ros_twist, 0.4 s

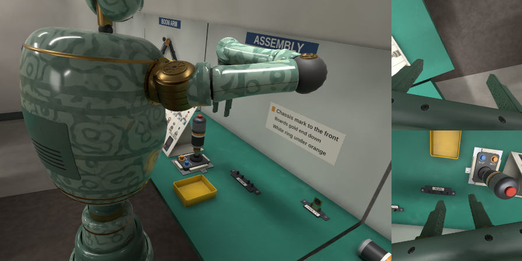R 336 -250 299, 0 0 -100, 18 98 0, 40. L 401 400 180, 0 1 -100, -42 91 1, 110. Base. Camera -451 -568 623, 80 42 -44, 50 -86 8

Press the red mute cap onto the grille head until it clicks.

finished: true
